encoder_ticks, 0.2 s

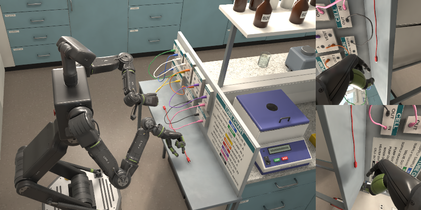R joints 27 27 -25 123 -13 -97 -16, 503 -303 85, 25 -76 -60, 95 30 1, 12, tips 15 28 124, 15 66 125, 7 43 74, -10 40 66, -22 40 59. L joints 82 20 -100 117 25 -115 49, 471 122 71, 28 76 -59, -94 35 0, 11, tips 15 -28 124, 15 -65 126, 6 -43 74, -10 -40 66, -21 -39 59. Torso joints 370. Base. Camera 2 -1329 1373, 25 71 -66, 96 -27 7
2351,2358,1763,3450,1898,940,1868,12,15,28,124,15,66,125,7,43,74,-10,40,66,-22,40,59,2987,2276,910,3376,2327,736,2607,11,15,-28,124,15,-65,126,6,-43,74,-10,-40,66,-21,-39,59,370,0,0,2048

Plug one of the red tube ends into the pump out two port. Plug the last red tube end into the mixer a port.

2430,2294,1733,3298,1825,947,1909,11,15,27,124,15,66,125,7,43,74,-10,40,66,-21,40,58,2962,2218,915,3203,2340,743,2635,11,15,-28,124,15,-66,125,6,-43,74,-10,-40,66,-21,-39,59,369,0,0,2048
